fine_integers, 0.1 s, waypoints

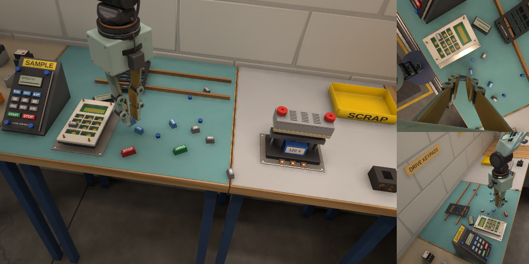R 578 -223 101, 0 -1 -100, 81 -59 0, 21. Camera -35 -448 669, 71 5 -70, 13 -99 6
57804,-22257,10133,27982,14160,-126,2114

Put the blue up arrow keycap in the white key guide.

59284,-18032,10133,30430,7783,30,1641
